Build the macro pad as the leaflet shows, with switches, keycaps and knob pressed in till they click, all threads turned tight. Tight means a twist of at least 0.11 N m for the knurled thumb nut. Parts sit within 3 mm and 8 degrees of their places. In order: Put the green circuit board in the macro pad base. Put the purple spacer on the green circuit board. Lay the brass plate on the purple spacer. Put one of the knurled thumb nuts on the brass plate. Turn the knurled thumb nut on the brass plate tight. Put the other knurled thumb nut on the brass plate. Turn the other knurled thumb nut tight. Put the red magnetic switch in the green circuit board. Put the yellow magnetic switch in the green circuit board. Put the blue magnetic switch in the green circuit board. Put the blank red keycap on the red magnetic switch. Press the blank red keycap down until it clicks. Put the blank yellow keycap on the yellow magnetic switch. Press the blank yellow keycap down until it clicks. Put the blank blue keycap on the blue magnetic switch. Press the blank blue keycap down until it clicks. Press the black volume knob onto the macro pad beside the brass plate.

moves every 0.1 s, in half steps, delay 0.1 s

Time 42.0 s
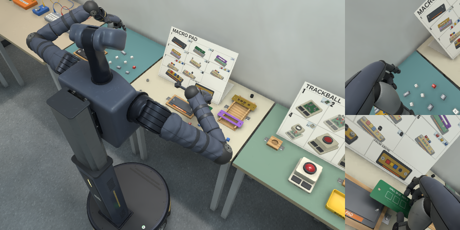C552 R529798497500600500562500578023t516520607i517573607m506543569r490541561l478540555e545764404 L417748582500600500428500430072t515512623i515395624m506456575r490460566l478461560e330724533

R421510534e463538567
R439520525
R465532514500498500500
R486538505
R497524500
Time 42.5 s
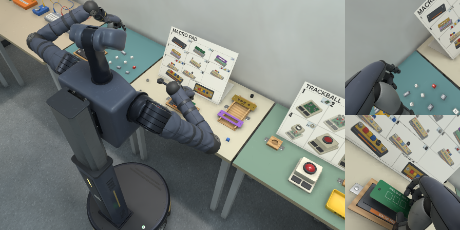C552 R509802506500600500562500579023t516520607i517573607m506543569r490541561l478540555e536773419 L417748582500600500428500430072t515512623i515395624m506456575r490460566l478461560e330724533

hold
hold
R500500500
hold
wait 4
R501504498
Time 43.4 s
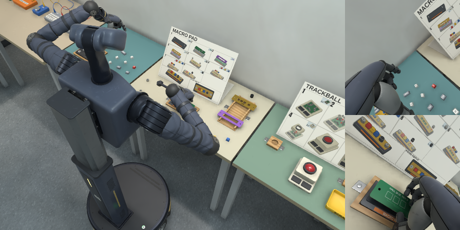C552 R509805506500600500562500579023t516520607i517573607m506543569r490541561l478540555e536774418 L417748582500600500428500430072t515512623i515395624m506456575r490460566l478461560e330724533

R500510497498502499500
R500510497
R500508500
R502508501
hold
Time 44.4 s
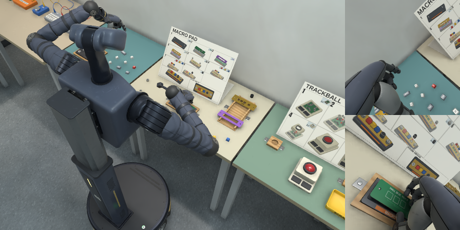C552 R509808505500600500562500578023t516520606i517573608m506543569r490541561l478540555e535775418 L417748582500600500428500430072t515512623i515395624m506456575r490460566l478461560e330724533

R499502502
R499504502
R500506500
R503506500
R503508500
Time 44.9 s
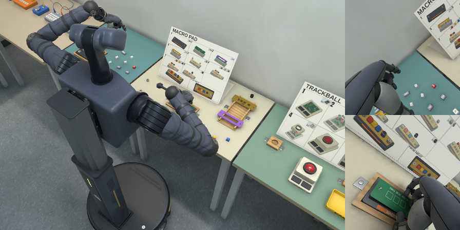C552 R509809506500600500562500578023t516521606i517573608m506543569r490541561l478540555e535775418 L417748582500600500428500430072t515512623i515395624m506456575r490460566l478461560e330724533

R500508500
R500508500
R500506500
hold
hold
R500502500t501502500i500498500
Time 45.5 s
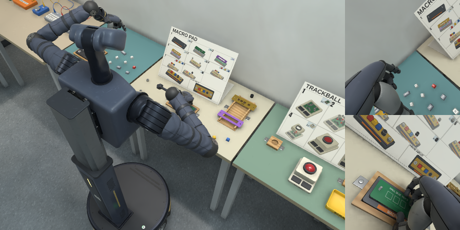C552 R509810506501600500562500578023t516521606i517573608m506543569r490541561l478540555e534776417 L417748582500600500428500430072t515512623i515395624m506456575r490460566l478461560e330724533

R500500500t500501500i500499500
R500498500t500498500i500501500
R501492498t500497500i500503500
R501470498t499496500i500505500 L500498500
R504448498t499496501i499505501m500500501r500500501l500500501
R519444494t500497501m500500503r500500502l500500502e522478507
R538454486m500500504e531470488
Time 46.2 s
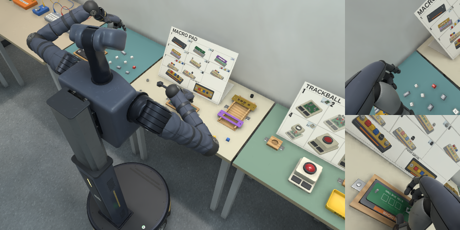C552 R510804505501600500562500578029t515517607i516577608m506543569r490541561l478540555e535774418 L417747582500600500428500430072t515512623i515395624m506456575r490460566l478461560e330724533

R564472477m500500504r500500502l500500502e537466460
R585490468r500500502e539460434
R603498461r500500502e540450418
R614500457r500500502
R618500458500498500500l501499501
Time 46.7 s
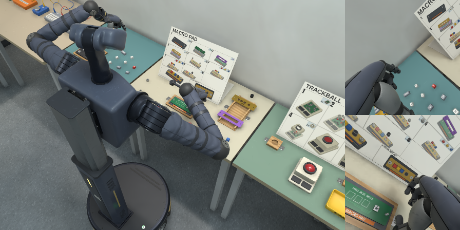C552 R529797498500600499562500578031t516515608i516579609m506543574r490541564l478540558e545764406 L417747582500600500428500430072t515512623i515395624m506456575r490460566l478461560e330724533

R615500458r500499501
R612500459
R608500461502500501500
R594500467
R575504473
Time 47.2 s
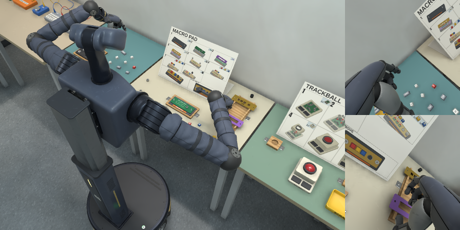C552 R560798487500600500561500579031t516515608i516579609m506543574r490540566l479539559e551748387 L417748582500600500428500430072t515512623i515395624m506456575r490460566l478461560e330724533

R547520483
R523532492
R508524496
R501510498
hold
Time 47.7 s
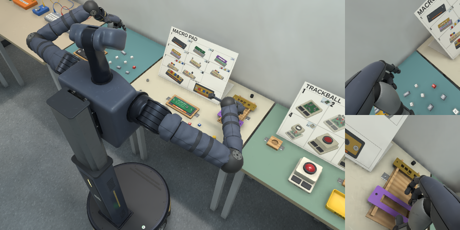C552 R572802483499600500561500579031t516515608i516579609m506543574r490540566l479539559e551745383 L417748582500600500428500430072t515512623i515395624m506456575r490460566l478461560e330724533

hold
hold
R501514498
R501530498500502500500
R501534498
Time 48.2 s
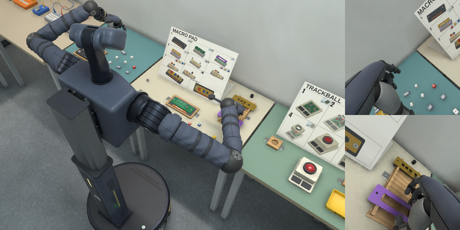C552 R572805482500600500561500579031t516515608i516579609m506543574r490540566l479539559e551746383 L417748582500600500428500430072t515512623i515395624m506456575r490460566l478461560e330724533

R500530500
R500518500
hold
hold
hold
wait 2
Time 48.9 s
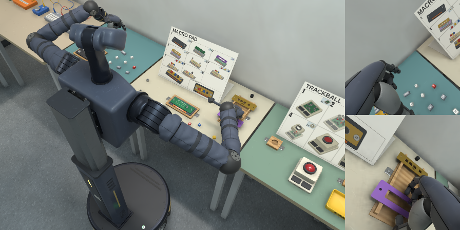C552 R572810482500600500562500578031t516515608i516579609m506543574r490540566l479539559e550748383 L417748582500600500428500430072t515512623i515395624m506456575r490460566l478461560e330724533

Rt501505499i501496499
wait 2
Rt500504500i500495500
Ri500495500
Rt500500499i500499499
Rt500503499i500497498m500500499r500501499l500500499
Rm500500497r500500497l500500498
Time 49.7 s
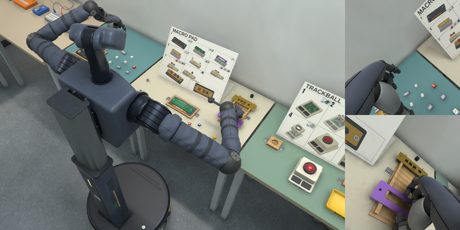C552 R572810482500600500562500578024t516519607i516574608m506543574r490540566l479539559e550748383 L417748582500600500428500430072t515512623i515395624m506456575r490460566l478461560e330724533

R500500500t500504499i500496499l500500497
R500498500i501495499m500500497r500500497
R500492500t501505499m500500497r500500497l501501498e506490499
R500484500t501506499i501494499m500500497r500500497l501501498
R500478500
